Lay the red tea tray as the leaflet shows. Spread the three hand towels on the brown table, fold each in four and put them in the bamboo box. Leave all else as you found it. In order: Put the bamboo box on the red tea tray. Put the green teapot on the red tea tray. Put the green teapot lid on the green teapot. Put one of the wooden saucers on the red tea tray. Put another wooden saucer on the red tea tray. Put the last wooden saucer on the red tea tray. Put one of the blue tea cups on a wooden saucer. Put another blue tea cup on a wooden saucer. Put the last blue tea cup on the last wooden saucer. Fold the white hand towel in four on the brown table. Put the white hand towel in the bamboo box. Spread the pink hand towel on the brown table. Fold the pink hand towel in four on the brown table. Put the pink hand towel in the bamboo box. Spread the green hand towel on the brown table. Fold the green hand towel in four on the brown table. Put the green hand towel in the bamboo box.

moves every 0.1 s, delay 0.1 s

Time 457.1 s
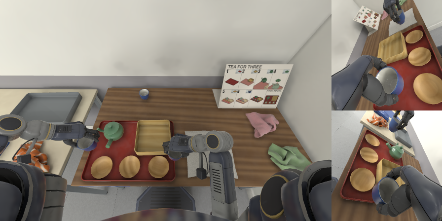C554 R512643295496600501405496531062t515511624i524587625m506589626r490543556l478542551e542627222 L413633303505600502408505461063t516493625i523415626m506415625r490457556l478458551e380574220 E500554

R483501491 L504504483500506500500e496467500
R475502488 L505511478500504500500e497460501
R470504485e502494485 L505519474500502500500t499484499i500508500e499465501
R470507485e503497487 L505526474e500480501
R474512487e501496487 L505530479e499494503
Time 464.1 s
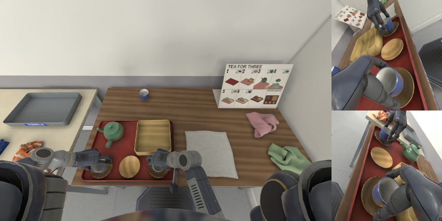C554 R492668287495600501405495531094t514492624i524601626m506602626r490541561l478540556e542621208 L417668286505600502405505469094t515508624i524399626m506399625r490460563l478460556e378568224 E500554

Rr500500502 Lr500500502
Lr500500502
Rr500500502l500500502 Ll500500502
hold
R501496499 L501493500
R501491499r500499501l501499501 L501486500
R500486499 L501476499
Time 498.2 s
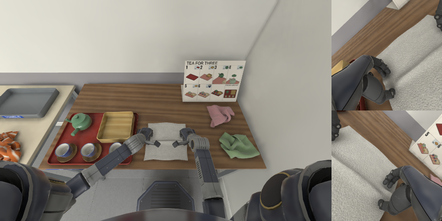C554 R528686329494600500487500599038t515520624i524573625m506572625r490539565l478539559e541628227 L474687329506600500488500401037t515479624i524426625m506427624r490460566l478461559e412623249 E500554

Rt502527493i499488497m500489496r500500497l501500497 L499503499t502474493i499512498m500511497r500500497l501500497
Rt502527492i499487497m499488496r500500497 Lt503473491i499513497m500512496
R500502499t502518494i499490498m499491498r500500497l501501498 Lt502481493i499510497m500510497r500500497l501500497
Ri499492499m500493499r500500497l501501498 L499502499t501490497i499508498m500507499r500500497
Rt501507498i499494499m500494499l500500498 Lt500494499i499506499m500504500l500500498
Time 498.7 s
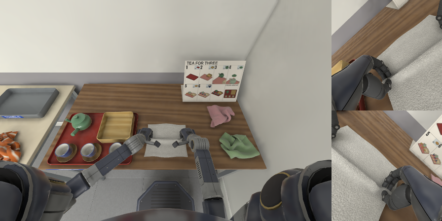C554 R528687329494600499487500599005t516542620i523563623m506562622r490540562l479540556e541628226 L474688329506600500488500401004t517456619i523437623m506437622r490460563l479461556e412623248 E500554

R501502498t500503500i500496500m500496500r500500497l500500498 L499502499t500498500i500504500r500500497l500500498
Rt500500501i500497500m500497501l500500498 L499503499t500501501i500503500m500503500l500500498
Rt499498501i500498500m500498500r500501497l500501498 Lt499504502i500502500m500501501r500500497l500499498
Rt499498501i500499500m500499500r500500499l500500499 L499504498t499504502i500501500r500500499l500499499
Rt499495502i500500501m500501501r500500502l500500502 L499504498t499507503i500500501m500499501r500500502l500500503
Rt499495502i500502500m500502501r500500508l500498507 L499503498t499509503i500497501m500497502r499500508l500501507
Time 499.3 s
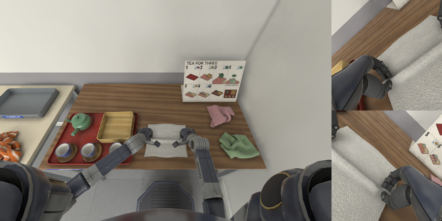C554 R528687329494600500487499599007t516539622i523562624m506561624r490540558l479541552e541628227 L474688329506600500488501401006t516459621i523437624m506438623r491460558l479460552e412623249 E500554

Rt500502500i500498500m500498500r500500506l501499505 Lt500498500i500501500m500501500r499499506l500501506
Rt501510497i499495498m500495498r500501500l500500501 Lt501487495i499506498m499506498r500499500l500499501
Rr500500497l501501497 Lt501483493i499509497m499508497r500500497l501499497
Rt501516493i499491497m499492497 Lt502482492i499510497m499509497r500500497
Rt502520491i499490496m499490496r500500497l501501498 Lt502482492m500509497r500500497l501499498
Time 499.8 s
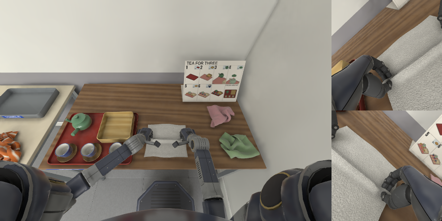C554 R528687329494600500487499599006t516539622i523561624m506560623r490540562l479540556e541628227 L474688329506600500488501401004t516458621i523439624m506440623r490459563l479460557e412623249 E500554

Rl500500498 Li499509497l500500498
Rt502520491i499490497r500500497l500500498 Lt502481492i499510497m500509497r500499497l500500498
Rm500490496r500501497l500500498 Lm499510497l500500498
Rl500501498 Lt502481491r500499497l500499498
Rt502520491i498489497 Lt502480491i498511497m499511496
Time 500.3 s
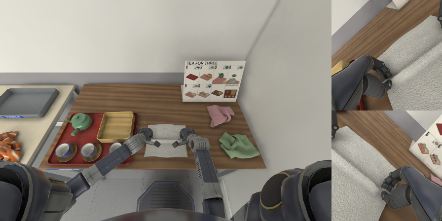C554 R528687329494600500487499599004t516541622i523560624m506559623r491540559l479540553e541628227 L474688329506600500488501401003t516458622i524440624m506440623r490459559l479460554e412623249 E500554

Rt502521491m499489496r499501499l500501499 Lr500499498l500499499
Ri498489496 Ll500499499
Ri498489496r499501499 Li498511496m500511496r499499499
Rt502522490m500488495r500502499
Ri498488496 Lt502479490
L498503499r500499500
hold
Rt502523490
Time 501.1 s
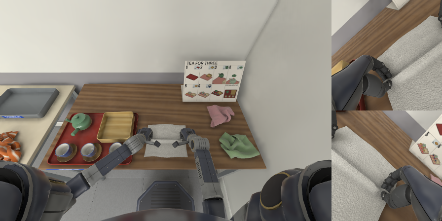C554 R528687329494600500487499599003t517540623i523559625m507558624r490543556l478542551e541628227 L474687329506600500488501401002t516458622i523440625m506441624r490457556l478458551e412623249 E500554

Li499512496
Rm498488495
R500501499 L498502499
R500498499i498487495 L498499499t502478490m499512495
R501494499 L498494499
R501489500 L498489500499499500500
R501484501t502524489 L499484500
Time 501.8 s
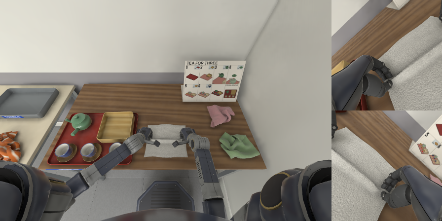C554 R528685329494600499487500599003t516540623i523559625m506558625r490543556l478542551e541628226 L474686329506600499489500401001t517458622i524441625m505441624r490457556l478458551e412622248 E500554

R501481501 L500482500
R501481502499501500500 L500481501
R501482503m500487494 L499481503
R502483505 L499482505
R501484507 L500483506
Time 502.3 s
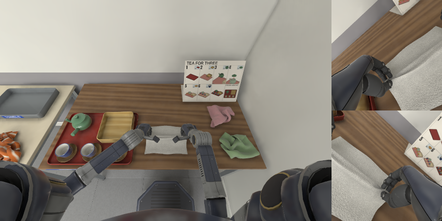C554 R528675330494600498488501599003t517540623i523559625m507558625r490543556l478542551e543629228 L473676330506600499489499401001t517458622i524441625m505441624r490457556l478458551e410621250 E500554

R501484508 L500484507
R501484509 L500484508
R500484510 L500484509
R500484510 L500484509
R501484510 L500484509
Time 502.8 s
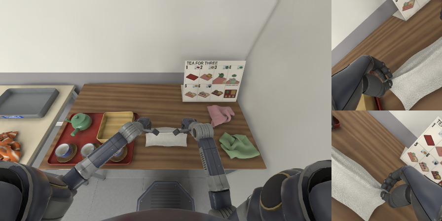C554 R528668335494600498488501599003t517540623i523559625m508558625r490543556l478542551e549631235 L473668335506600499489499401001t517458622i524441625m505441624r490457556l478458551e411622253 E500554

R501485510 L500484509
R500486510 L500485510
R500487511 L500487511
R501488512 L500488512
R501489513 L500489513
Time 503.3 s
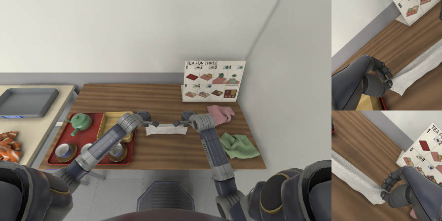C554 R528660341494600498488501599003t517540623i523559625m508558625r490543556l478542551e558632245 L473660340506600499489499401001t517458622i524441625m505441624r490457556l478458551e412621259 E500554

R500491515 L499491514
R500492516 L499493515
R501494516 L500494516
R501494516e514494523 L500494517
R501495515 L500495516
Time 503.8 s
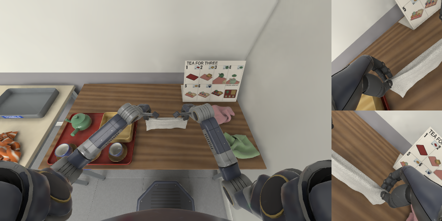C554 R528655350494600498488501599003t517540623i523559625m508558625r490543556l478542551e566630257 L473655350506600498489499401001t517458622i524441625m505441624r490457556l478458551e412618268 E500554

R501496513 L500496513
R500497510 L499497509
R500498506 L499498506
R500498503 L500498503
L500498501
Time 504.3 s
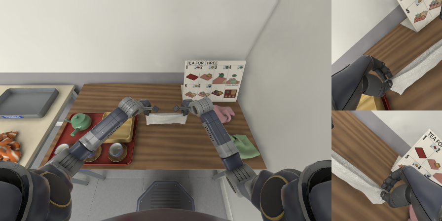C554 R528654356494600498488501599003t517540623i523559625m508558625r490543556l478542551e570627265 L473654356506600499489499401001t517458622i524441625m505441624r490457556l478458551e412616274 E500554

hold
hold
hold
hold
hold
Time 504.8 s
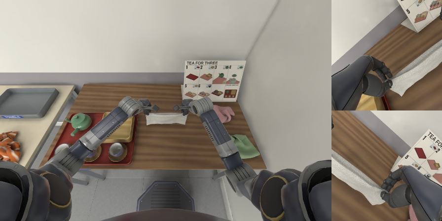C554 R528653357494600498488501599003t517540623i523559625m508558625r490543556l478542551e570627266 L473653356506600499489499401001t517458622i524441625m505441624r490457556l478458551e412615275 E500554

hold
hold
hold
hold
hold
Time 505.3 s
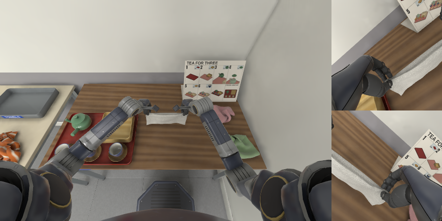C554 R528653357494600498488501599003t517540623i523559625m508558625r490543556l478542551e570627266 L473653356506600499489499401001t517458622i524441625m505441624r490457556l478458551e412615275 E500554

hold
hold
hold
hold
Le506504498
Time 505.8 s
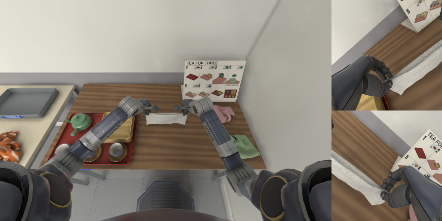C554 R528653357494600498488501599003t517540623i523559625m508558625r490543556l478542551e570627266 L473653356506600499489499401001t517458622i524441625m505441624r490457556l478458551e412615275 E500554

Le514512493
Le520516489
Le522515489
L499499499e522513490
L499500499e521512491
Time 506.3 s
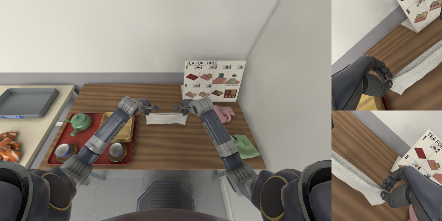C554 R528653357494600498488501599003t517540623i523559625m508558625r490543556l478542551e570627266 L473653356506600499489499401001t517458622i524441625m505441624r490457556l478458551e420621270 E500554

R501501499 L499501499500500501500e517509493
R501503498 L499503498
R501506496501499499500 L500506496
R500509495 L500509495
R500510493501500500500 L501511493501500500500
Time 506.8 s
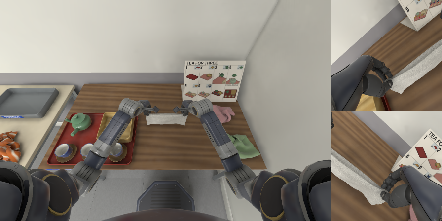C554 R528655356494600499487501599003t517540623i523559625m508558625r490543556l478542551e569628264 L473655356506600498489499401001t517458622i524441625m505441624r490457556l478458551e427626266 E500554

R501511491502500500500 L501511491502500500500
R501511488503500500500 L500510488503500500500
R501510486503500501500 L500510486503500500500
R501509486503500501500 L499510486503500500500
R501510486503500500500 L499510486504500500500
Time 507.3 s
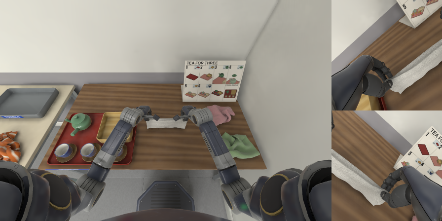C554 R528661351494600503487496599003t517540623i523559625m508558625r490543556l478542551e565631254 L473662350506600502489503401001t517458622i524440625m505441624r490457556l478458551e432629256 E500554

R500510486503500500500 L499510486504500499500
R501509486504500500500 L500509486503500499500
R501509486504500500500 L500508486503500500500
R501510486503500500500i498487495 L499508486504499500500
R501509485503500500500 L499509486504499500500i497513495
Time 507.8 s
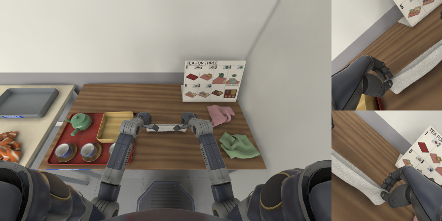C554 R529667344493599509487490599003t517541623i523559625m508558625r490543556l478542551e554632240 L474667343507599509489509401001t517457622i524440625m505441624r490457556l478458551e448632240 E500554

R501509485504500501500 L499509485504500500500
R500509485504500501500 L499509485504500500500
R500508485504500500500 L499509485504500500500
R500508485504500500500e480491480 L499508485504500500500m500512494
R500508486504500500500e483491481 L499508485504500500500
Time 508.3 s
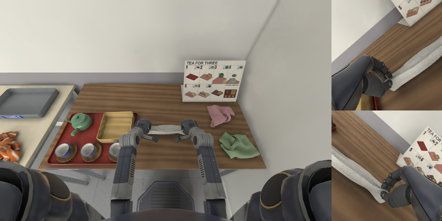C554 R529672337492598516487483598003t517541623i524559625m508558625r490543556l478542551e541629227 L474672336508598516489517402001t517457622i524440625m505441625r490457556l478458551e466627226 E500554

R501509486504500500500e488491483 L499509485503500500500
R501509485504500501500e492492483 L500509485503500500500
R500509485504500501500 L500508485504500500500t502478490
R500508485504500500500 L499508484504500500500e494494482
R500508484504500500500 L499508484504500500500
